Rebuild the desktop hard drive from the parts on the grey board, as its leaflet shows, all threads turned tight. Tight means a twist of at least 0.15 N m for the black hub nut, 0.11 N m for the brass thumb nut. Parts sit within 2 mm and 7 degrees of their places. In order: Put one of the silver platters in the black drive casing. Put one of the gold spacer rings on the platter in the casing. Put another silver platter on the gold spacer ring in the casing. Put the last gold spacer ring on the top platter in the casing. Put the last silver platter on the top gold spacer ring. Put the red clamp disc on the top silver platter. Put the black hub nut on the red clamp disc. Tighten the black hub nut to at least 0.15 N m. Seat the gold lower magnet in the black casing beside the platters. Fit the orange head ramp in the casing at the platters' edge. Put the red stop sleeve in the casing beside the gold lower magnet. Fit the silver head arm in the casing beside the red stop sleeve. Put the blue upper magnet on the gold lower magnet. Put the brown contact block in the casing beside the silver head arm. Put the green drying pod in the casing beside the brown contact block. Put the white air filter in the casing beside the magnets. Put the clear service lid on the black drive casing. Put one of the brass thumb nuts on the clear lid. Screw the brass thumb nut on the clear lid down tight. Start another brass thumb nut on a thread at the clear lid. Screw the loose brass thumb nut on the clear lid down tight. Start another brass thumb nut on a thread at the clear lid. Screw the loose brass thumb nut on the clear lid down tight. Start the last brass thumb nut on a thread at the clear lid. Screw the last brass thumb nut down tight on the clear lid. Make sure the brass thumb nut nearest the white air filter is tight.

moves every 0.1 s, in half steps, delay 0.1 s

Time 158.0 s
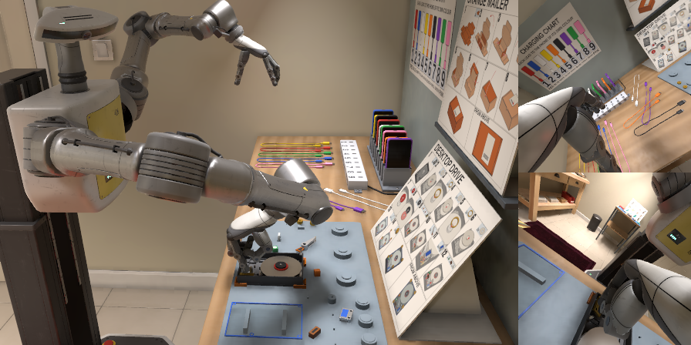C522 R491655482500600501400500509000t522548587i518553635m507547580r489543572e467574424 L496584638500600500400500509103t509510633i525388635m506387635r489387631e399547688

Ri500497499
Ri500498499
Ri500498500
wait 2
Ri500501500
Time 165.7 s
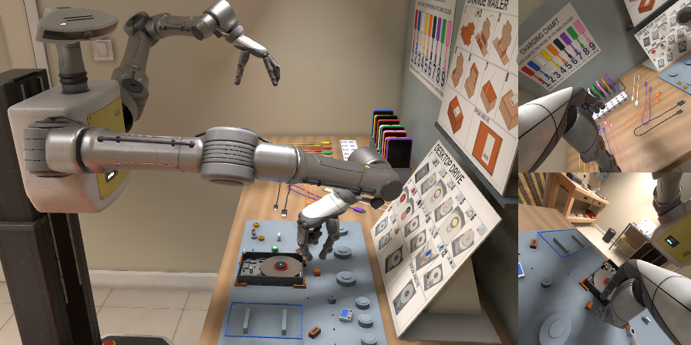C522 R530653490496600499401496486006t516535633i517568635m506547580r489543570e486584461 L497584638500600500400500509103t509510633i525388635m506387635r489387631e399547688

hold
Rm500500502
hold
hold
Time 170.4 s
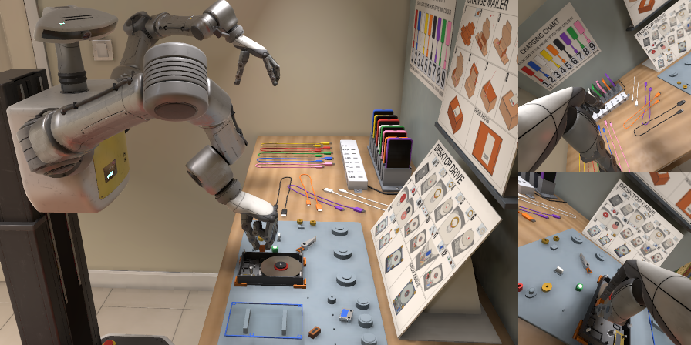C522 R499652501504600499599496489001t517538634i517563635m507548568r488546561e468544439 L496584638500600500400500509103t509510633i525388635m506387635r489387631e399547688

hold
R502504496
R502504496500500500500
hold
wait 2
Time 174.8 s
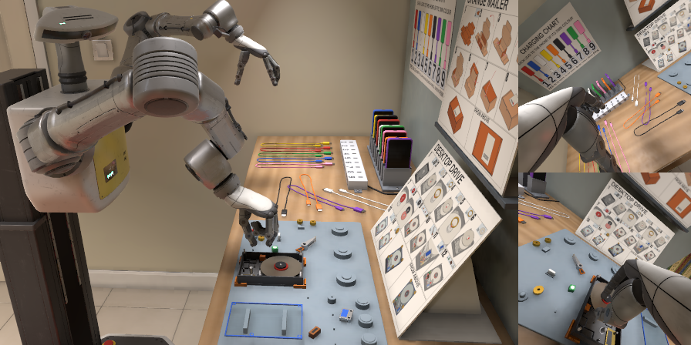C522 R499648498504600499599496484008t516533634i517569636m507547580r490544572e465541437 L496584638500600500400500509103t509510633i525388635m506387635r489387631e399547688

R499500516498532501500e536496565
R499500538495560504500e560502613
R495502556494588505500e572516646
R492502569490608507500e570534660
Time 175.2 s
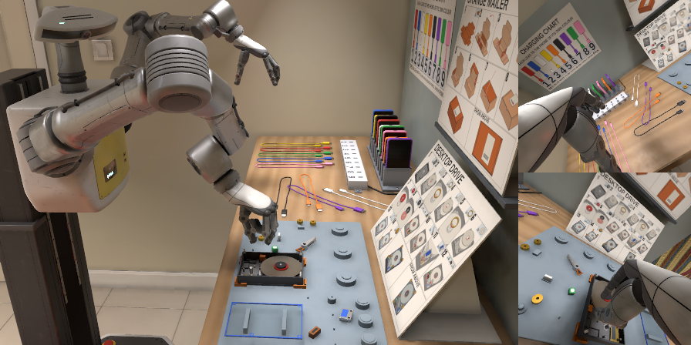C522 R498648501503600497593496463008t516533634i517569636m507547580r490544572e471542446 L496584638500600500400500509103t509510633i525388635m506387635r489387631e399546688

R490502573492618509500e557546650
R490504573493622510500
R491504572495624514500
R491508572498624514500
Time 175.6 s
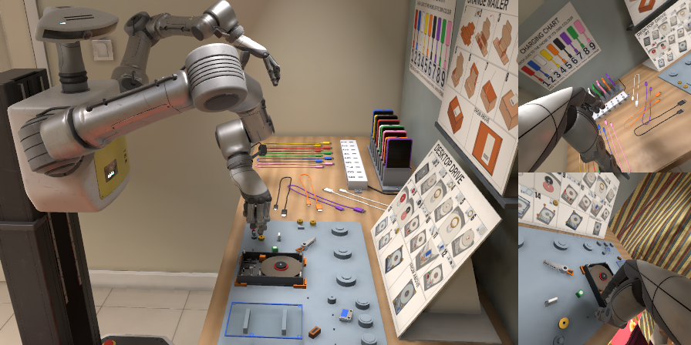C522 R496647516494600493538496408008t516533634i517569636m507547580r490544572e482550472 L497584639500600500400500509103t509510633i525388635m506387635r489387631e399547688

R492514569502622513500
R491524564504616512500
R492528559506606511500e513568510
R492528543505582506500
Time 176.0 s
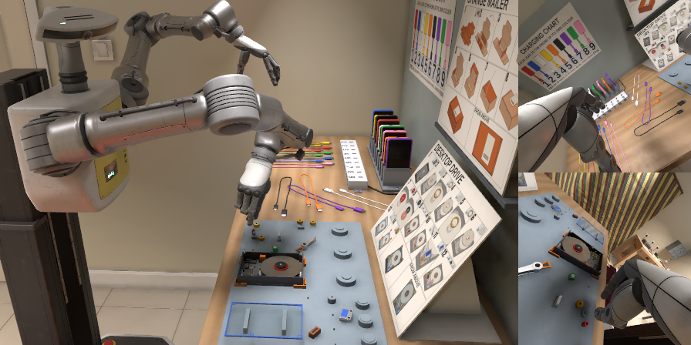C522 R493649531483598504456496410008t516533634i517569636m507547580r490544572e487566480 L497584639500600500400500509103t509510633i525388635m506387635r489387631e399547688

R496522528505554504500
R500512513504526502500
R502506503
R502504499503502500500
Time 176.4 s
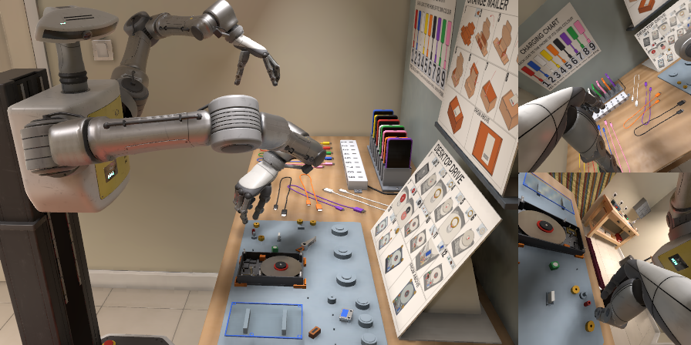C522 R492653538483598513423495436008t516533634i517569636m507547580r490544572e488574479 L496584638500600500400500509103t509510633i525388635m506387635r489387631e399547688

hold
R502502496
hold
hold
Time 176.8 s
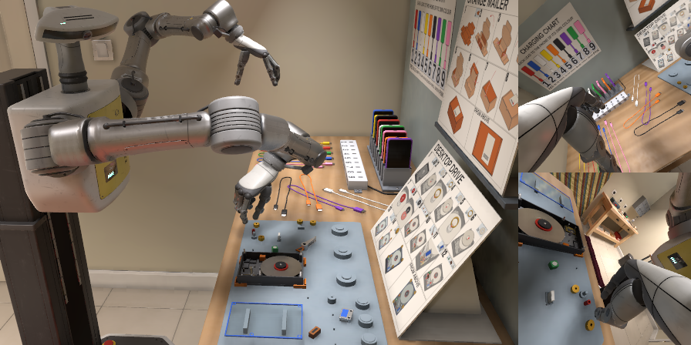C522 R492653539483598514422496437008t516533634i517569636m507547580r490544572e488574478 L496584639500600500400500509103t509510633i525388635m506387635r489387631e399547688

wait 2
R502506496
R504512492
R507518490
R510524487
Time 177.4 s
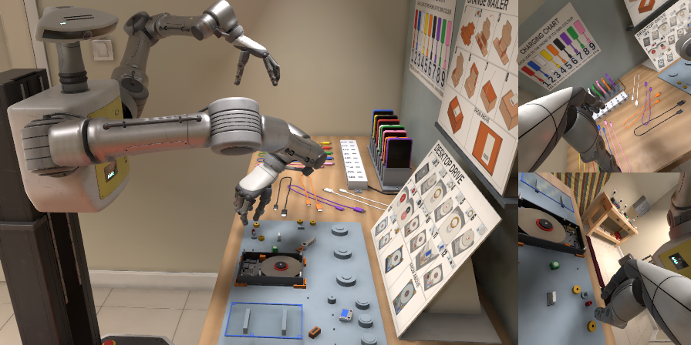C522 R492654538483598514422496437008t516533634i517569636m507547580r490544572e488574478 L496584639500600500400500509103t509510633i525388635m506387635r489387631e399547688

R509526488
R506526491
R502520496
R500516497
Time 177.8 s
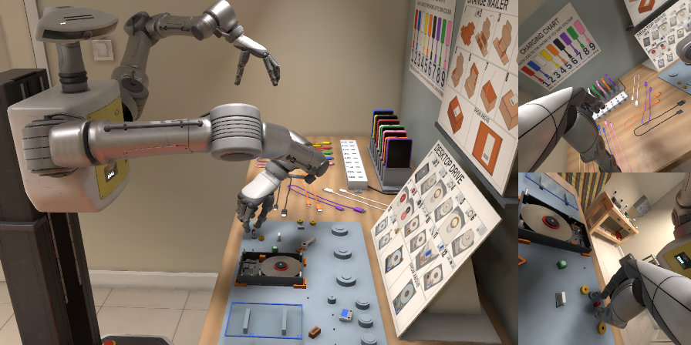C522 R493659536483598514422496437008t516533634i517569636m507547580r490544572e489577477 L497584638500600500400500509103t509510633i525388635m506387635r489387631e399547688

hold
hold
hold
Rt500502500i500497500
Rt501505500i500494500
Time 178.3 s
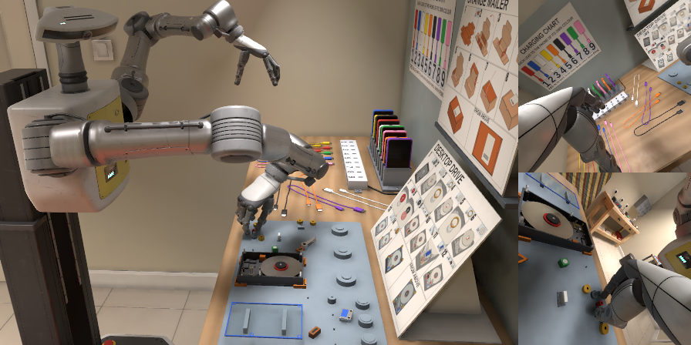C522 R493660536483598514422496437008t516533634i517568636m507547580r490544572e489578477 L496584638500600500400500509103t509510633i525388635m506387635r489387631e399547688

Ri500494500
Rt501505500i501493500
Rt501504500i501493500
Rt501504500i501493499
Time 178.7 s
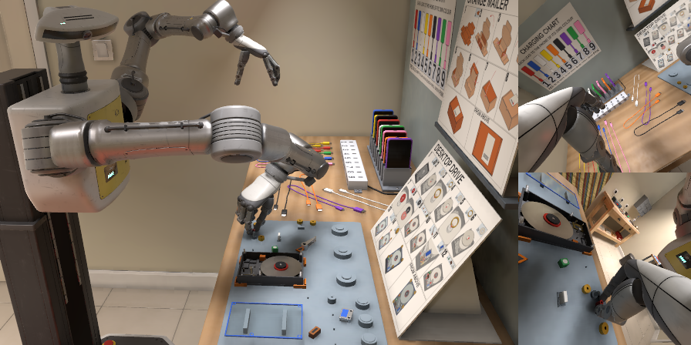C522 R493660536483598514422496437000t517538634i517562636m507547580r490544572e489578477 L497584638500600500400500509103t509510633i525388635m506387635r489387631e399547688

Rt500502499i500496498
Rt500506498i501493497m500500499r500500498
Rt501512496i502490496m500500496r500500497
Rt501513496i502489496
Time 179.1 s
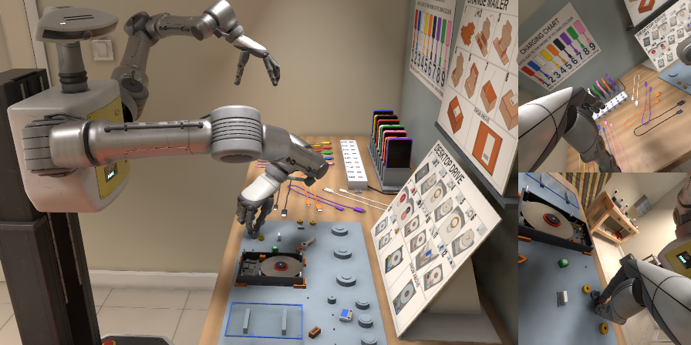C522 R493660536483598514422496437000t517538634i517559636m507547580r490544571e489578477 L497584638500600500400500509103t509510633i525388635m506387635r489387631e399547688

Rt501512496i502489496m500500497r500500497
R502498499t501509497i502490497m500500497r500500497
R503492498500502500500t500505498i501494498m500500497r500500497
R501474492499508498500t500503499m500500497r500500497
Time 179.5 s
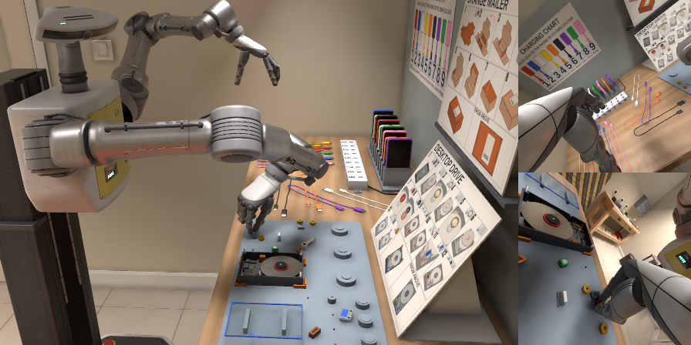C522 R493660536483598514422496437000t517541634i518559636m507547575r490544567e489578477 L497584638500600500400500509103t509510633i525388635m506387635r489387631e399547688

R500458483499520498500t500504499i500494498m500500497r500501497
R498448467496542498500i500495499
R496450451496566498500t501507498i501494498
R495466436494588499500t501508498i501493498m500501499e472470393
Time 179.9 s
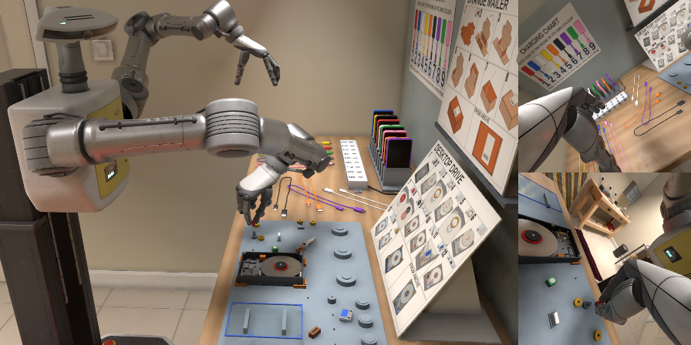C522 R493652533487598514414496450000t517539634i517559636m507547572r490545564e487573470 L497584639500600500400500509103t509510633i525388635m506387635r489387631e399547688

R492484426493602500500t501509498i502491497m500501498r499501499
R493496420491612502500t501510497i502491497r499501498
R493500420491616504500t501510497i502489496m500500497
R493502420493616508500t501511496r500501498
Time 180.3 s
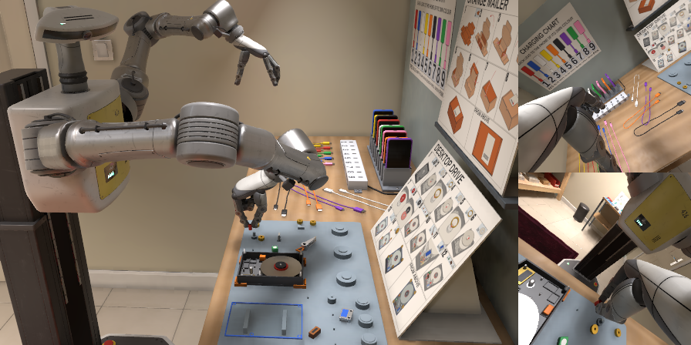C522 R492647517500599512403497526000t517540634i518559636m507548570r489546562e479568444 L497584638500600500400500509103t509510633i525388635m506387635r489387631e399547688

R493504420493614508500t501510496e411478382
R496506421496614508500t501510497e402472393
R497508422497612510500
R495518426499604508500
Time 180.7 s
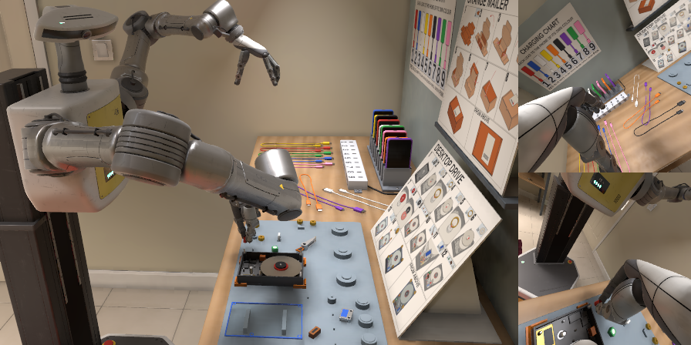C522 R490647502503600506452497588000t517540634i518558636m507548568r489547560e461564419 L496584638500600500400500509103t509510633i525388635m506387635r489387631e399546688

R496528435500590507500
R499532456501564504500
R501530474501536504500
R502520489501514502500
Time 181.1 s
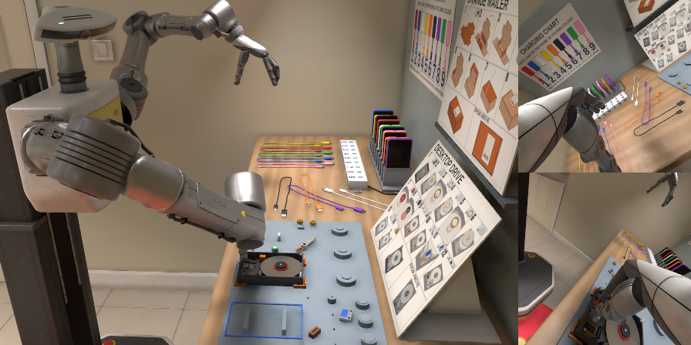C522 R489652491501600504506496600000t517540634i518558636m507548568r489547560e444562406 L496584638500600500400500509103t509510633i525388635m506387635r489387631e399546688

R502510493500504500500t501507498i501493498m500501500
R502504496t500504499i500496499m500500501r500500501
Rm500500502r500499502
Ri501495498m500499503
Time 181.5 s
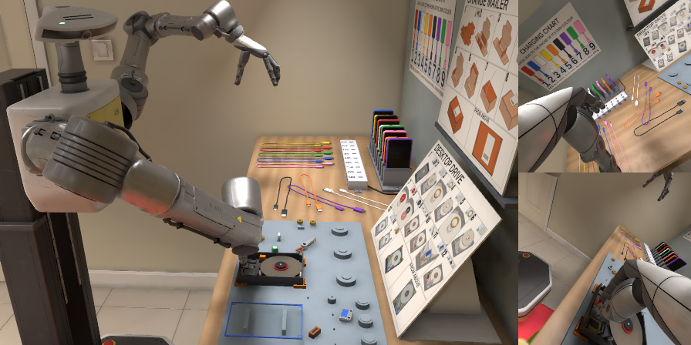C522 R489653490500600504509496599000t517540634i517559636m507548569r489547561e443563405 L497584638500600500400500509103t509510633i525388635m506387635r489387631e399546688

Rr500499502
hold
hold
R503508498
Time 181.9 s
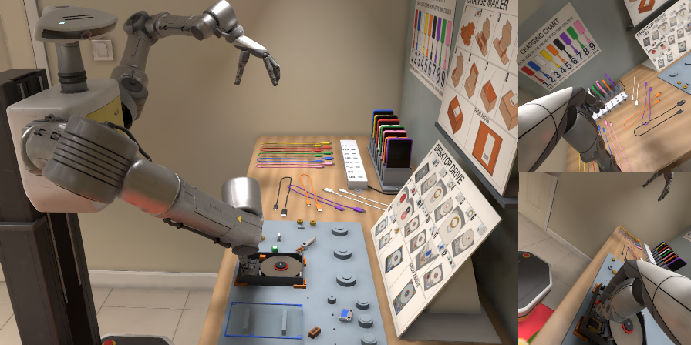C522 R489653490500600504509496599000t517540634i518559636m507548571r489545563e443563405 L497584638500600500400500509103t509510633i525388635m506387635r489387631e399546688

R506512498
R507518500
R507520500
R504518499
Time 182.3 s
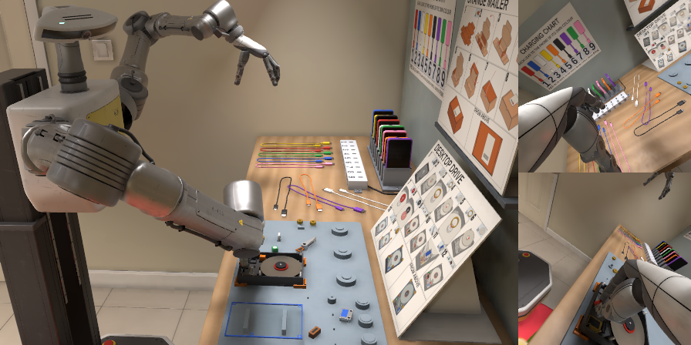C522 R490656490500600504509496599000t517539634i518559636m507548571r489545563e444564405 L497584638500600500400500509103t509510633i525388635m506387635r489387631e399546688

R502516499t501507498m500500501
Rt501508497i500494498m500500499
Rt500506498i500493498r500500499
Rt500505498i501492497m500501498r500501498
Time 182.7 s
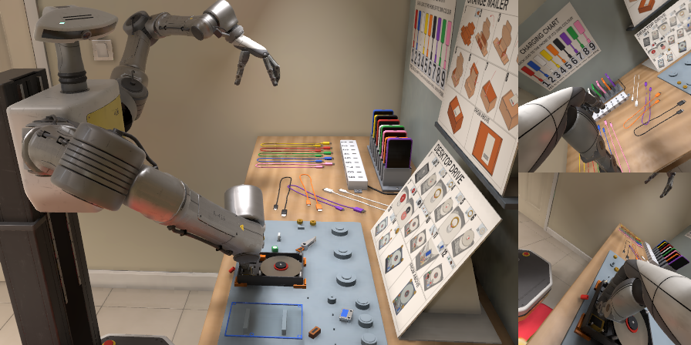C522 R490658490500600504509496600000t517543633i518556635m507548571r489545563e445566405 L497584638500600500400500509103t509510633i525388635m506387635r489387631e399546688

Rt500497501i500502501m500499510r500498508
Rt500501501i500500501m500499510
hold
Rt500504501
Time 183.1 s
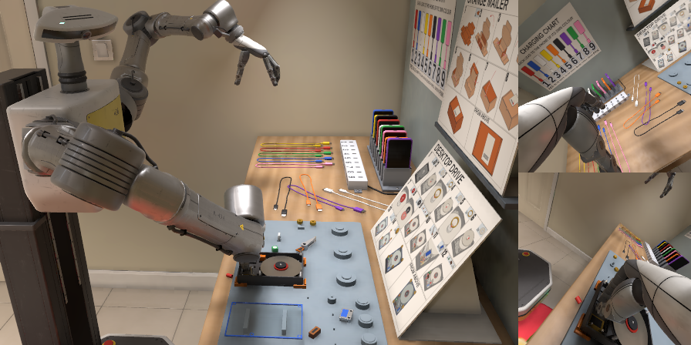C522 R490658490500600504509496600000t517542634i518557636m507547579r489543570e445566405 L497584638500600500400500509103t509510633i525388635m506387635r489387631e399546688

Rt500502499i500497499
R502500496t500501499
R502494496t499497499i499503500
R503484498t499492500i499510500
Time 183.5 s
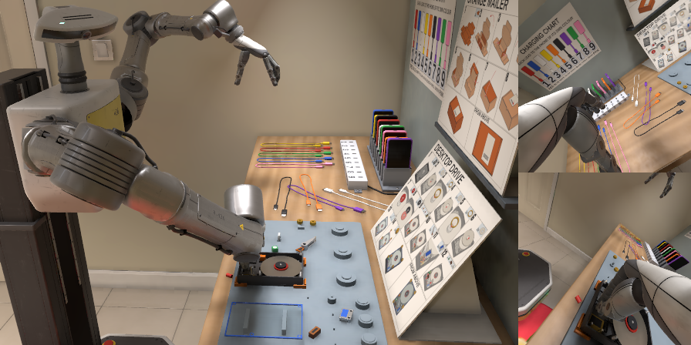C522 R490657490500600504509496599000t517542634i518556636m507547580r489543571e445565405 L497584638500600500400500509103t509510633i525388635m506387635r489387631e399546688

R502468499t499491500i498516501
R502462499i499510500
R500466497
R503478498
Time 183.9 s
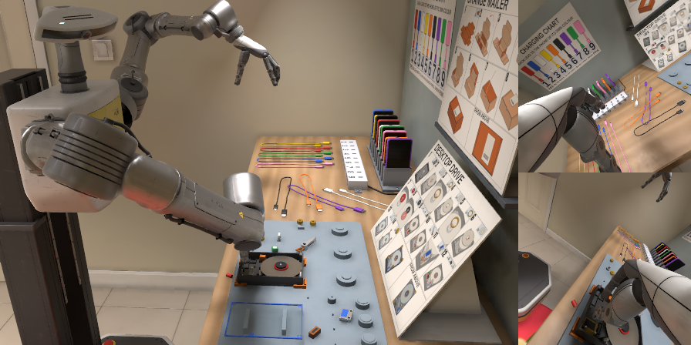C522 R490650490501600504509496599008t516533634i516569636m507547580r489543571e443562405 L496584638500600500400500509103t509510633i525388635m506387635r489387631e399546688

hold
R503500498
hold
hold
hold
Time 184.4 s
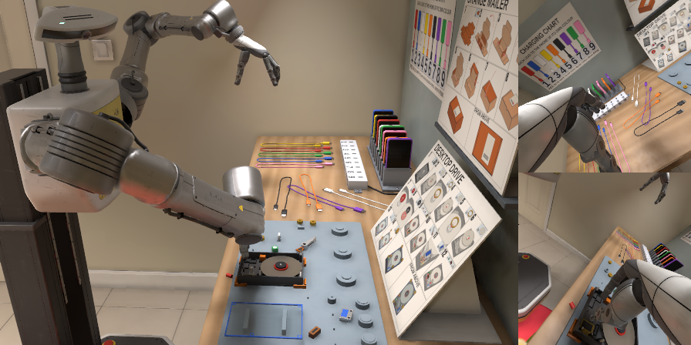C522 R490648490500600504509496600009t516533634i517568636m507547580r489543571e442560405 L497584638500600500400500509103t509510633i525388635m506387635r489387631e399546688

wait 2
Rt500499500i500503500
Rt498490502i499513502
Rt496475502i499527502
Rt494464500i499534500
Rt495469498i500531497
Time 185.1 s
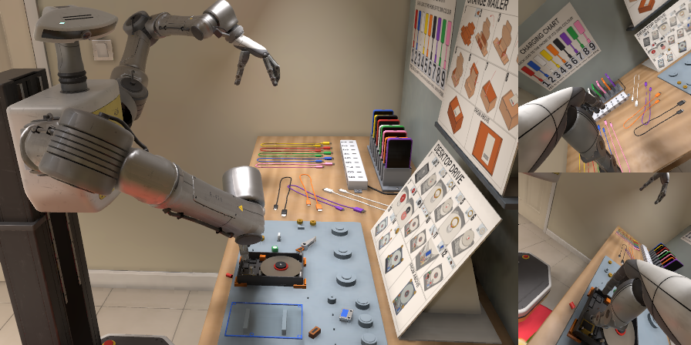C522 R490648490500600504509496599034t513517637i516588638m507547580r489543571e442560405 L497584638500600500400500509103t509510633i525388635m506387635r489387631e399546688

Rt497480496
hold
hold
hold
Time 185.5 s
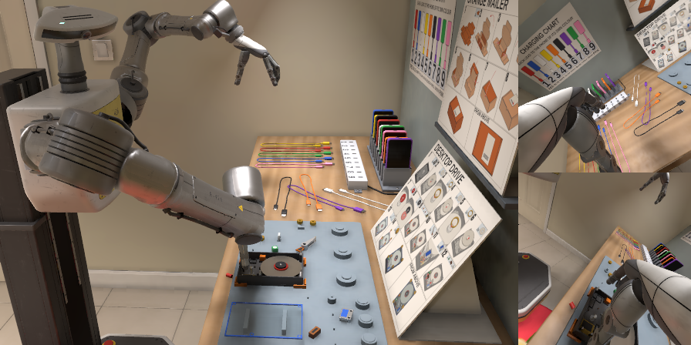C522 R490648490500600504509496599071t509492633i516610635m507547580r489543571e442560405 L497584638500600500400500509103t509510633i525388635m506387635r489387631e399546688

R503496498500498500500t501506501i500497501
R502490496501492502500t501510501i500493501
R500486497501478504500t502512501i500490501
R497488500499462508500t502511500i500490499
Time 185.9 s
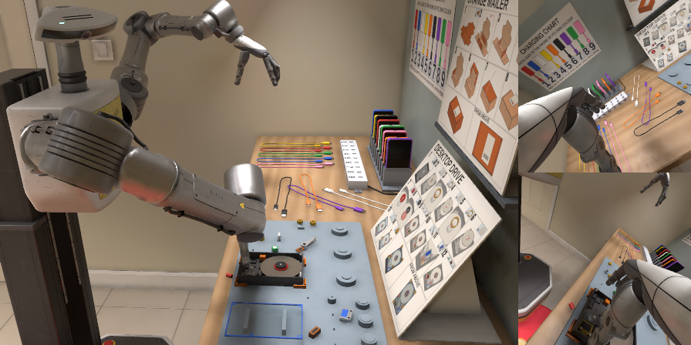C522 R490646490500600504505496600062t510498634i516605636m507547580r489543571e442560405 L496584638500600500400500509103t509510633i525388635m506387635r489387631e399546688

R496494501496446511500t502511497i500491499
R496498501494436512500t502511494i500491496e566496551
R494502502494432512500t502510491i500491493
R494504502492432513500t502510491i500490490
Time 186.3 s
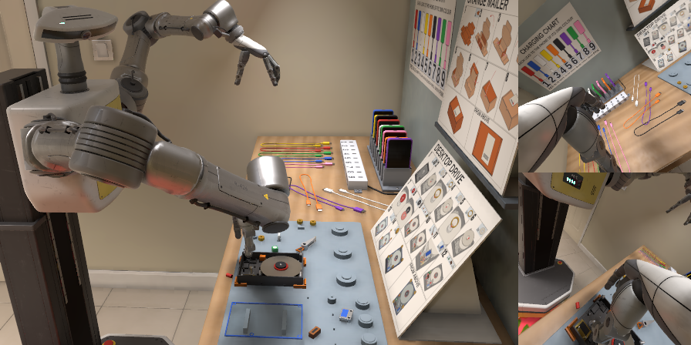C522 R488644490492600500467497594040t513513630i516591634m507547580r489543571e450560410 L497584638500600500400500509103t509510633i525388635m506387635r489387631e399546688

R492504503490432513500t502510494i500491492
R492504503487430510500t502509497i501490495
R491504504488430507500i501490498e563484580
R490504503488430507500i501491500
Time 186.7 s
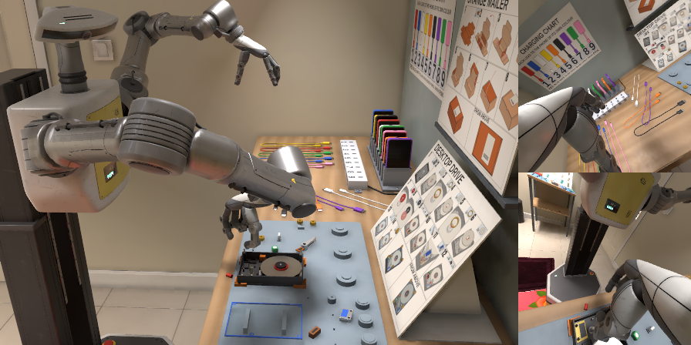C522 R486645491488599488427499568023t515524622i517579624m507547580r489543571e462561422 L497584638500600500400500509103t509510633i525388635m506387635r489387631e399546688

R490502503485430506500t500502500i501491500
R490502503485432504500t501503500i501495500
R488504504484432502500t501505500i501494500
R487504502486430501500t501507500i500495500
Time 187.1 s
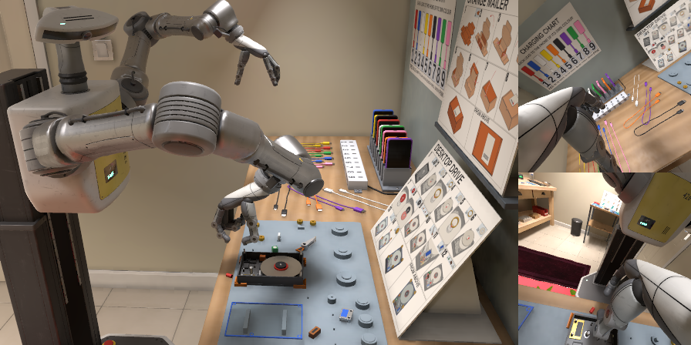C522 R484645491493597477405501532016t516526622i518570624m507547580r489543571e472558436 L497584639500600500400500509103t509510633i525388635m506387635r489387631e399547688

R487504500484430499500t501505500i500496500
R487504500485430496500t501505500e524468579
R486504501486430495500t500501500i500498500
R486502501488432494500t500504499i501494498m500500499r500500499
